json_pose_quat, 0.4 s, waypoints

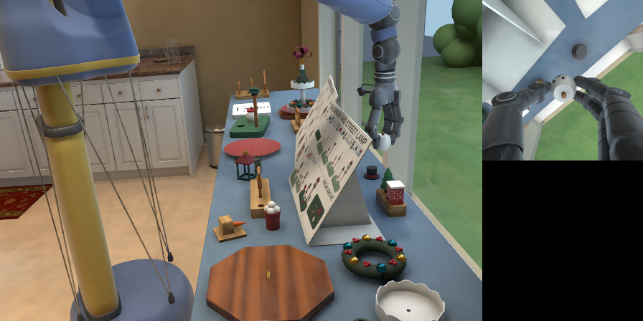R 683 -819 158, 0 0 -100, 98 21 0, 38, tips 0 -31 176, 15 29 178, -15 30 178. Base. Camera -253 -1685 570, 43 83 -35, 87 -48 -8
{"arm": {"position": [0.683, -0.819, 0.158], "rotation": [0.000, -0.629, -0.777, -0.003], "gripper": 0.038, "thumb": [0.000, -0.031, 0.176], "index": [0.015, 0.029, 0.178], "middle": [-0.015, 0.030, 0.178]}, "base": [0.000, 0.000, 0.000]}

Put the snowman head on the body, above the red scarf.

{"arm": {"position": [0.703, -0.759, 0.289], "rotation": [0.006, -0.620, -0.784, 0.000], "gripper": 0.023, "thumb": [0.000, -0.017, 0.172], "index": [0.015, 0.018, 0.175], "middle": [-0.015, 0.020, 0.175]}}
